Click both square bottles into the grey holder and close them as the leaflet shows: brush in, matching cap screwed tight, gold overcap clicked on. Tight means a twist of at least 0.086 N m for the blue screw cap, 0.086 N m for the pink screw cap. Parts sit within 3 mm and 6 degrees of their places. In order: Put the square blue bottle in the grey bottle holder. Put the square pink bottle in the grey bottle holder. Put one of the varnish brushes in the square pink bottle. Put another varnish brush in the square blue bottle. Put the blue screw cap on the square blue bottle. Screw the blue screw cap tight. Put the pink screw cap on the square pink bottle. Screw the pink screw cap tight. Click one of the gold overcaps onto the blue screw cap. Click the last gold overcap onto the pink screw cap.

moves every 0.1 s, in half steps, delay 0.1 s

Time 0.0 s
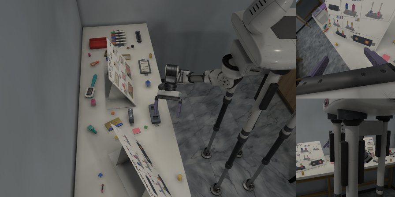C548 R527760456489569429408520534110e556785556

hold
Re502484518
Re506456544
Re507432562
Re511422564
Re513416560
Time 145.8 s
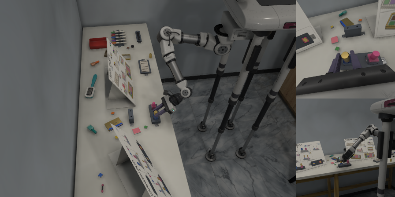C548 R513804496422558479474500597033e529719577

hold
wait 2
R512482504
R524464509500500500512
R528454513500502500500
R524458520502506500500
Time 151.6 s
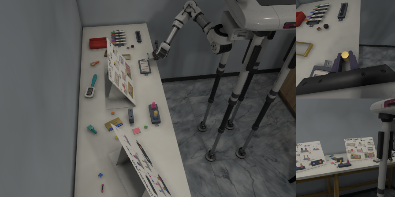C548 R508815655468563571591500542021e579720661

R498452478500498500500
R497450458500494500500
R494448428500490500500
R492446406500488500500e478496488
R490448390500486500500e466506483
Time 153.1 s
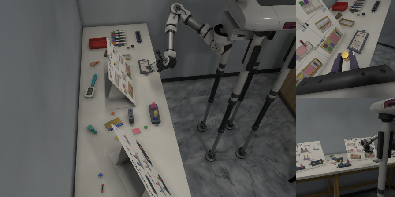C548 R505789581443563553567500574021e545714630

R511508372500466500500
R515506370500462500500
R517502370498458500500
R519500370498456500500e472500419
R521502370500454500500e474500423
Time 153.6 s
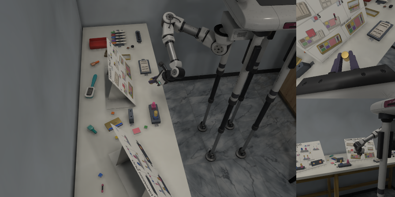C548 R508791548429563531540500592021e534718609

R523504368500454500500e478502422
R523508372498456500500e482508428
R520510384498458500500e487508436
R518512400500464500500e489506448
R516510424500472498500e495506458
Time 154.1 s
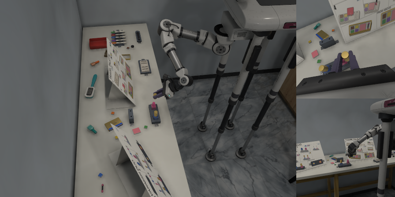C548 R514792516422563502503500600021e530719591

R511508448500482498500e497504474
R505504474498490500500
hold
hold
R500498500
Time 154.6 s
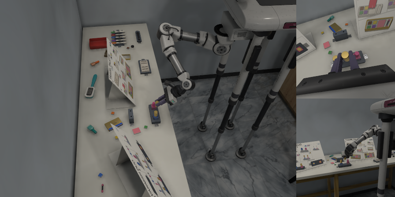C548 R515794507423563493491500600021e529720587

hold
hold
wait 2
R492504516
R483508530
R477510542
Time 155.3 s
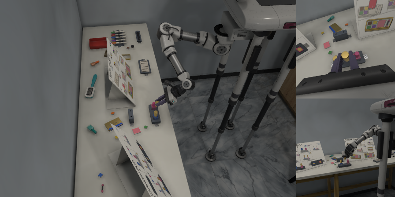C548 R514794510422563493492500600021e530720590

R479510542
R485512530
R492516516
R496516504
R500516502
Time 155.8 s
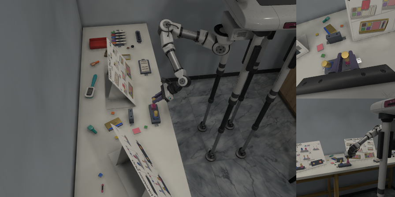C548 R510797516422563493492500600021e530720597

R500512500
R500512500
hold
hold
hold
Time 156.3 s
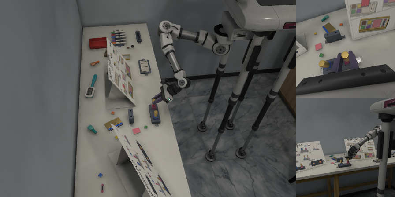C548 R511799516423563493492500600021e530721597

R500504500
R500508500
R500512500
R500512500e498502494
R500512500
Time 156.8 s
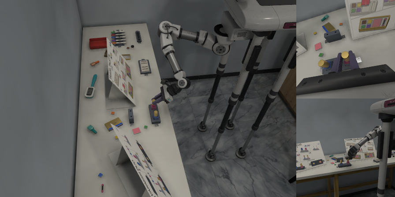C548 R511801516423563493492500600021e530723596

R500510500
R500512500
R500512500
R500512500
R500512500
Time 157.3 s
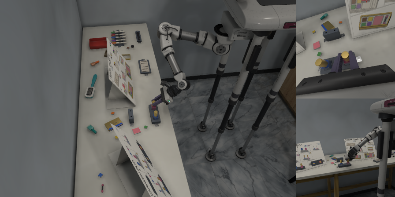C548 R511804516422563493492500600021e529724595

R500512500
R500518500
R498520500
R498502500
hold
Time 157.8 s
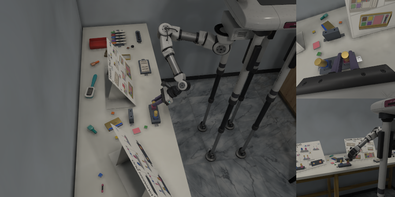C548 R511804516422562493492500600021e529725595

hold
hold
R500502500500500500500
hold
hold
R500498500500500498500
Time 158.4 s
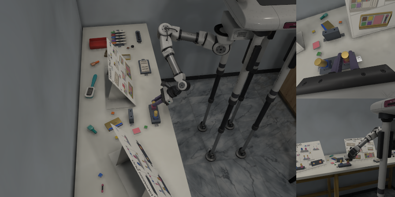C548 R511804516422562493492500600021e529725595

R498496500
hold
hold
R500496500
hold
hold
R500500500
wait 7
R500500500500500500524
hold
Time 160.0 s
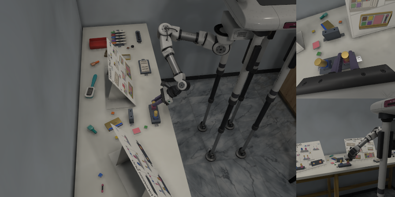C548 R511804516422563493492500600023e529725595

hold
hold
hold
R508486500
R518468502
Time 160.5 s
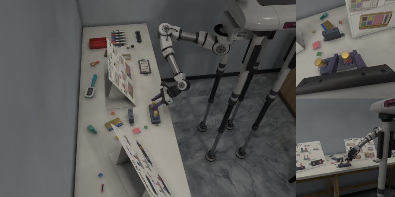C548 R511803516422563493492500600045e529724595

R528448499
R532438495500500498500
R532430487500500496500e508458494
R530428483502500496500
R528436483502500496500
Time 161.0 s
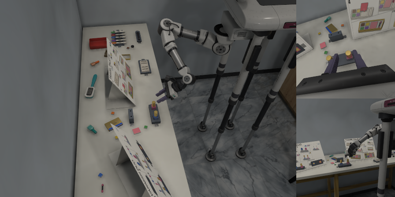C548 R520785514424565494491500600045e531715595

R520450486
R512470492
hold
hold
hold
